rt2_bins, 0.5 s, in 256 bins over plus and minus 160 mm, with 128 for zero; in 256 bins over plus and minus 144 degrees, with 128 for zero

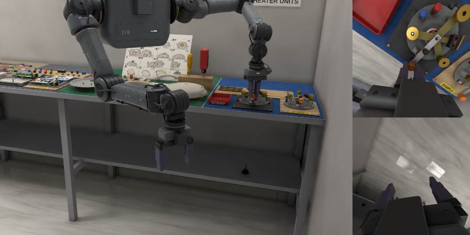R 587 -120 -3, 0 0 -100, 0 -100 0, 94. L 277 488 73, -1 0 -100, 29 96 0, 19. Base. Camera 1499 -656 531, -81 48 -34, 50 86 2

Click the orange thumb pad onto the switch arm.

0 128 128 128 128 128 128 0 128 128 129 128 128 128 163 128 128 128
